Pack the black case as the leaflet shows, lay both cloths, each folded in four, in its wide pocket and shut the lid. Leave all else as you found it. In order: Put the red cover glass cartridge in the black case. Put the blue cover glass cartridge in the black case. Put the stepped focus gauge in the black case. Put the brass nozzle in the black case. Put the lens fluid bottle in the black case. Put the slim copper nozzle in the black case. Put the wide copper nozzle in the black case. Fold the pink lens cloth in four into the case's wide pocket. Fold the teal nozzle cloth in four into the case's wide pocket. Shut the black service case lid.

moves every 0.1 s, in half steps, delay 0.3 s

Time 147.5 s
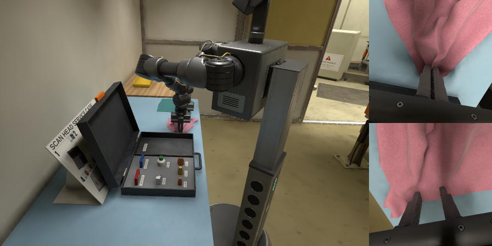C528 R507674581501600500400501510033e541565614 L500672537500600500600500499003e460567506

R500504500499500502490
R500504500500500500493
R499504502500500500493
hold
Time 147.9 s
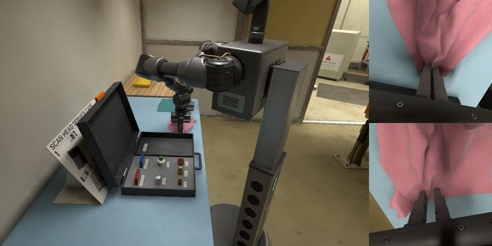C528 R507674581500600500400500510013e541565613 L500672537500600500600500499003e460567506

R502504501500500500495
hold
hold
hold
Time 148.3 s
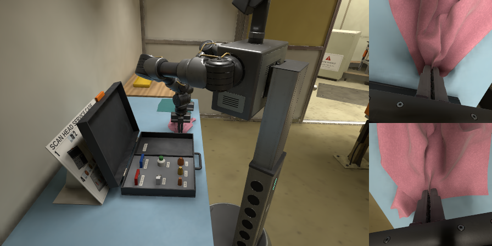C528 R507674581500600500400500510002e541565614 L499672536500600500600500499003e460567506

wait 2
R492480504500498500500 L495480503
R481456506500496500500 L488460504500498500500
R472434510500496500500 L484444505
R472432508501494498500 L485442501500496500500
R470430509500494500500 L482440503
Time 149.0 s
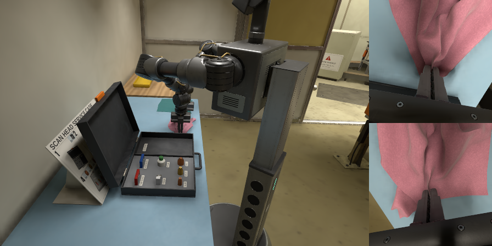C528 R506673582500600500400500509002e541565614 L499671537500600500600500499003e460566506

R467434510500494500500 L482442503498498499500e494444492
R461436515500494500500e490448486 L477444505498496499500e494448487
R453442516500492500500 L475446506499496502500e494452487
R441446518500490500500 L466448508500494500500e490454480
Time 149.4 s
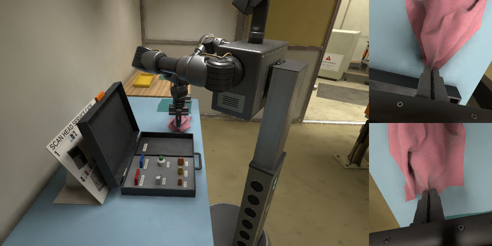C528 R501660583500600500400500505002e540555613 L496660537500600500600500501003e457557504

R432454520500490500500 L458450507500494500500e490456478
R427456524502490501500 L448452510500494500500e486462472
R425460524502490501500 L446454511500494500500
R424462525500488500500 L445456513500492500500
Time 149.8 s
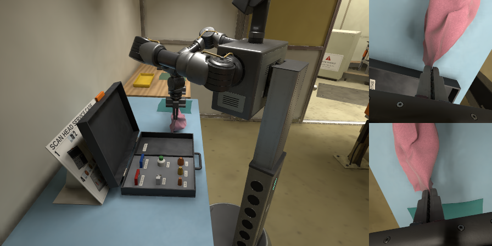C528 R491648587500600500400500500002e538546610 L491649539500600500600500504003e455547501

R427464524500488500500 L448458512500492500500
R438468522502490501500 L456466511500494500500
R451472515501492503500 L466474508499496502500
R472484510 L482484504
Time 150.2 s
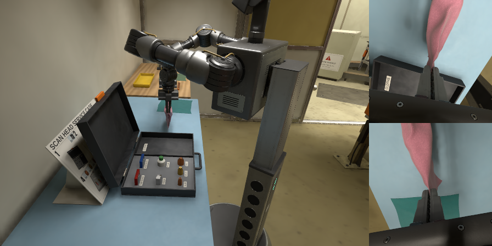C528 R476639592501600500400501492002e531542600 L480639541500600500600500509003e453540495

L493494502500498500500
hold
hold
hold
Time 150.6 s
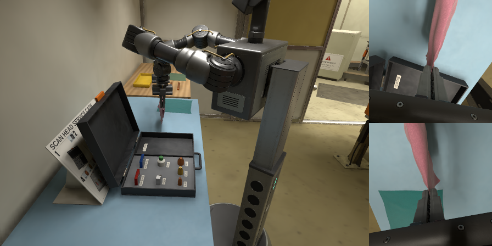C528 R466634595500600500401500487002e526543591 L473633543500600500599501512003e452536493

hold
hold
hold
hold
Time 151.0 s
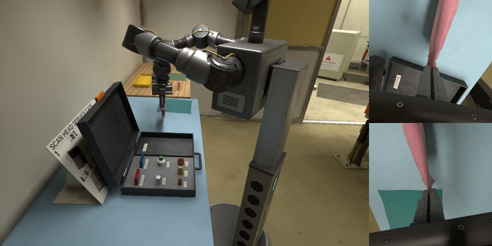C528 R466634595500600500401500487002e526543591 L473633543500600500599500513003e452536493

hold
hold
hold
hold
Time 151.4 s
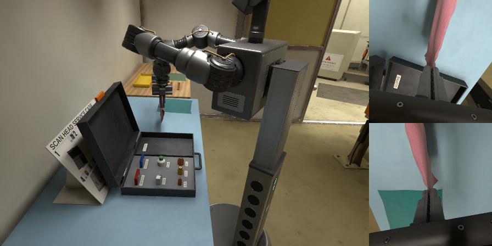C528 R466634595500600500401500487002e526543591 L473634543500600500599500513003e452536493

hold
hold
hold
hold
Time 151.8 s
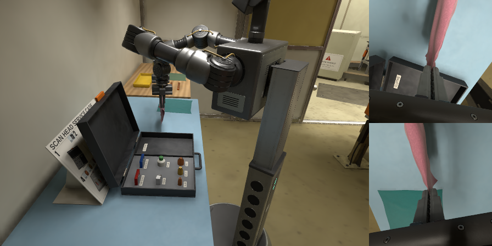C528 R466634595500600500401500487002e526543591 L473634543500600500599500513003e452536493

hold
hold
hold
hold
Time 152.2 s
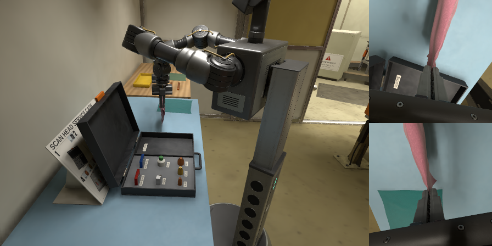C528 R466634595500600500401500487002e526543591 L473634543500600500599500513003e452536493

R500528500 L501530496
R504554499e497546503 L506558496
R527570502499500497500e508554526 L527572501
R547564509 L548566508
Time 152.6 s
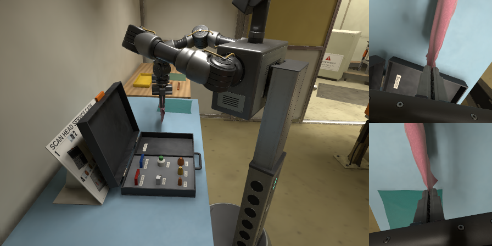C528 R466634595500600500401500487002e526543591 L473634543500600500599500513003e452536493

R568558512 L568558510
R574552512499500502500 L575554510e527542545
R571550509 L571552509
R563554506 L563556506
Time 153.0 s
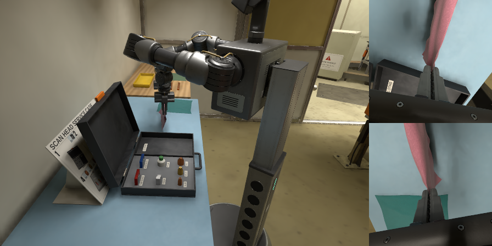C528 R470646596501600500401501487002e527551596 L477646543500600500599500513003e453545497

R555560506 L555558506
R553562507 L551562506
R548560508 L546560507
R546554507 L544556506
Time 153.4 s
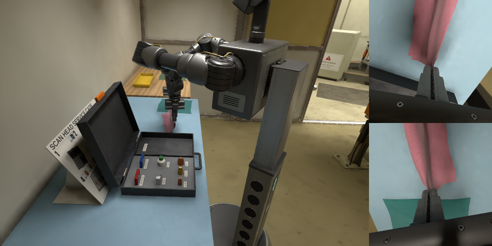C528 R485657598500600500401500487002e536556609 L492657545500600500599500513003e458555506

R542538506 L542538506e528532524
R539524504 L539524502
R524508504 L525510502
hold
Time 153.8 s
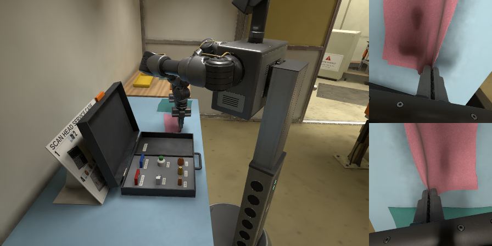C528 R494669599500600500401500487002e541563614 L501669546500600500599500513003e464566511

hold
R498500499
hold
hold
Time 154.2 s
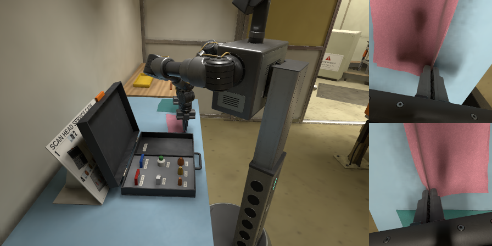C528 R500672600500600500401500487002e545565618 L507672547500600500599500513003e468568514

hold
R499500502
hold
hold
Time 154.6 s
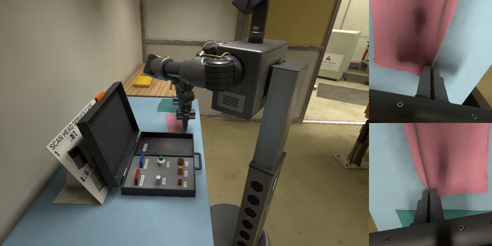C528 R500672600500600500401500487002e545565618 L507672547500600500599500513003e468568514

hold
R500500500500500500518 L500500500500500500517
hold
hold
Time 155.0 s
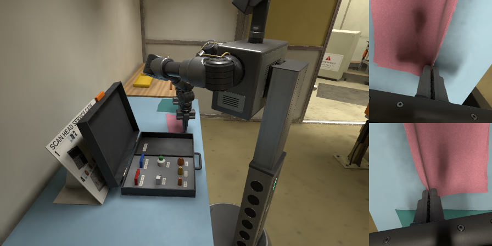C528 R500672600501600500401500487002e545565618 L506672547500600500599500513003e468568514

hold
hold
hold
R512500502 L513500500
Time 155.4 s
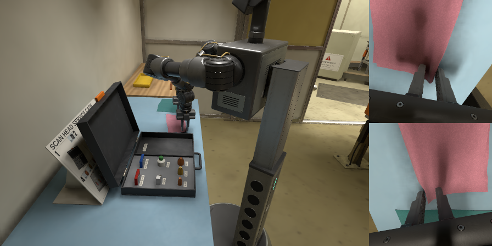C528 R500672600501600500401501487020e545565618 L506672547500600500599500513020e468569514

R532502504 L535502503e516524509
R544490506501500503500 L546490507e519522513
R540470505 L540470507
R520446502e517452518 L520446504500502500500
R497430497499504497500 L494432500500504500500
R482432485499518497500 L471434505502516501500
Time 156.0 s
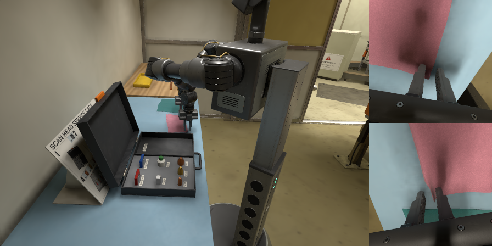C528 R505672601500600500401500487020e548565621 L512672547500600500599500513020e470572516

R482452471496538499500 L453452514504536499500
R489474465494552500532 L451474526504552499532
R495488465492558499500 L454486531504558499500
R497494463493558502500 L457492534506560500500e487476489
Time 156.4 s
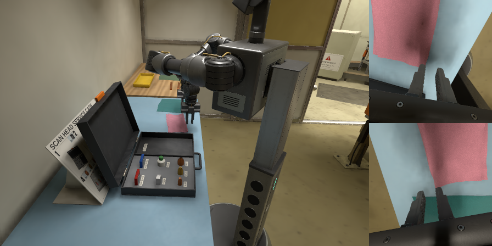C528 R506660600500600500400500492020e550555623 L512660548500600501600500508020e469563516

R497494463493558502500 L456494530507560498500e484474486
R498494461493558502500 L456494530508558496500
R496494463495558503500 L459494529506558496500
R496494463494558504500e500510500 L458492530506558496500
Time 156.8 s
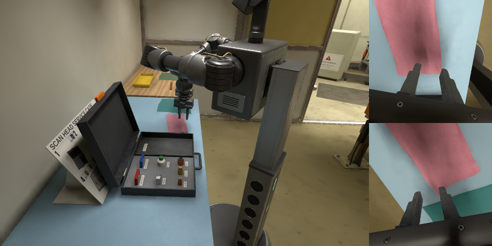C528 R504656593498600496405500530038e550556623 L503656554501600504595500470043e465557513

R497494465494558504500 L458492530506558496500
R499494466494560504500 L458494530506560496500
R497494465496558505500 L460494527506560496500
R497492465496558505500 L460492527504558495500
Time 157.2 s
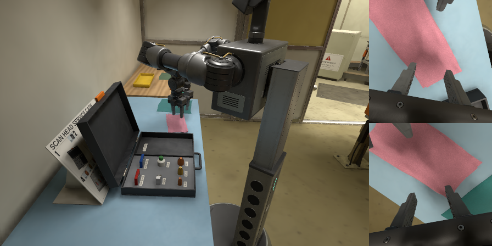C528 R503655585494600493424499565052e551559623 L494655560507600507576499435052e463553510

R497494465496558505500 L460492527504556495500
R496494469498552506500 L464494526502552494500e524488523
R497496476498540506500 L472496520501542496500e519496519
R499496483499526504500 L483496513501526498500
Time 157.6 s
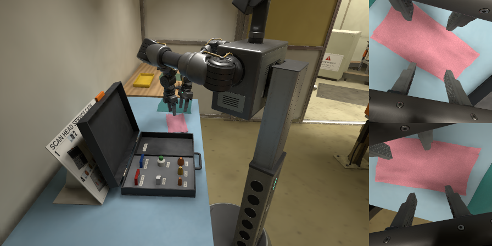C528 R502653578487599494457500590052e550562623 L486653566513599506543500410052e463551511

L494498504
L498500499500504500500
L498500499
hold
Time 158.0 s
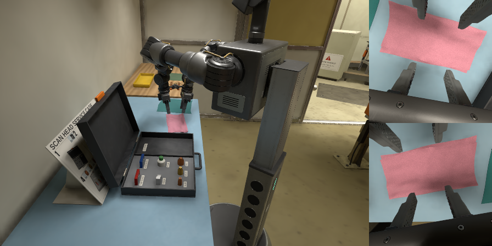C528 R502652573483598497485500599052e548564621 L480652570517598502514500401052e467550514

R500506500 L502504501
R504532499500502500500e497516495 L509532499502498501500
R509562497 L517562499e501558504
R511584497501502498500 L518584497e506578506
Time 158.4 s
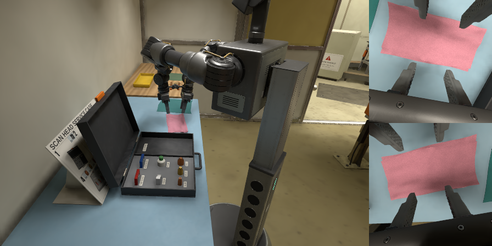C528 R502652573483598498486500599052e548564620 L479652570517598502512500401052e467550515

R507588498 L513588500e513584506
R504574499 L508574501e515572507
R503550499 L504552499e511552504
R503526499 L501526498
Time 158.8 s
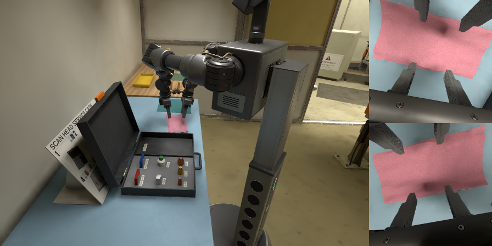C528 R503663573483599498488500599052e548570619 L482663570517598503513500401052e468560515

hold
hold
hold
hold
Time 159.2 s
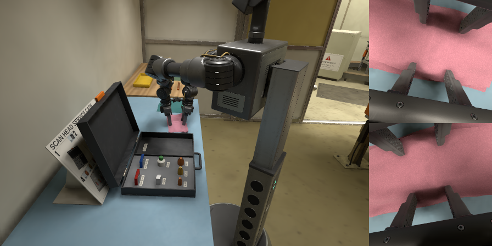C528 R504674573483599498488500599052e548578618 L483674570517598503513500401052e470570516

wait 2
R499504502500500500490 L500504500500500500490
R499504502500500500490 L500504500500500500490
R499504502500500500490 L498504499500500500490
R500504500500500500490 L498504499500500500490
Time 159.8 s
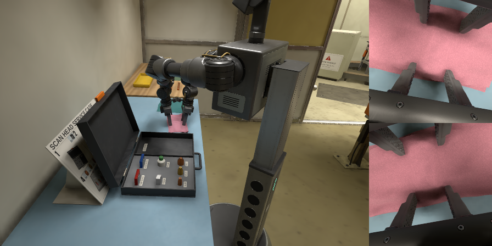C528 R504674572483599498488500599052e548578618 L483674570517599503513500401052e470570516

R502504501500500500490 L498504499500500500490
R500504500500500500490 L498504499500500500490
R499506502500500500490 L500502500500500500490
R499504502500500500490 L500504500500500500490
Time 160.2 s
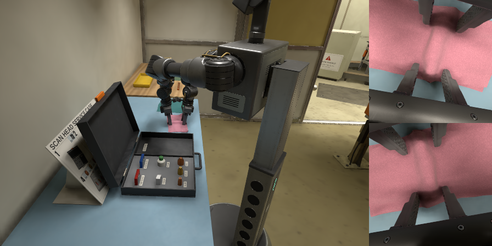C528 R504674572483598498488500599042e548578618 L483674570517599503513500401042e470570516

R501504503500500500490 L500504500500500500490
R501506503500500500490 L500504500500500500490
R502506501501500498493 L497504501500500500493
R502504501499500497493 L497502501501500498493
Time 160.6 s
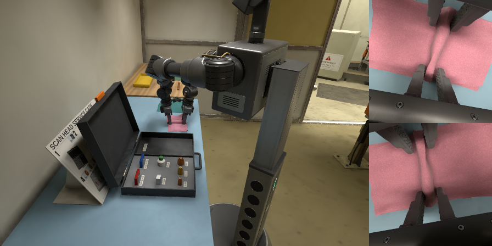C528 R504674572483598498488500599023e548579618 L483674570517599503513500401023e470570516

L497504501
R501506503 L497504501500500500500
hold
hold
